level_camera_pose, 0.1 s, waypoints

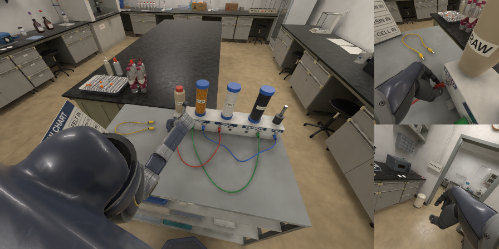R 525 431 -291, 35 84 -42, 17 -50 -85, 15, tips 15 26 124, 15 69 126, 7 43 74, -10 40 66, -22 39 59. L -60 647 611, 25 83 50, 96 -14 -25, 3, tips 16 -33 124, 16 -58 125, 7 -45 62, -10 -43 56, -22 -42 51. Base. Head 39 46. Camera 692, 0 72 69, 100 0 0
R631608177535584458517450415015t500500500i500500500m500500500r500500500l500500500 L485662403525583550596486475003t500500500i500500500m500500500r500500500l500500500 B500500500 E500500

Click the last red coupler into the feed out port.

R631608177534584458517450415015t499500500i500501500r500500499 L485662403525582551596486475000t503475490i504524489m500501501 E499500
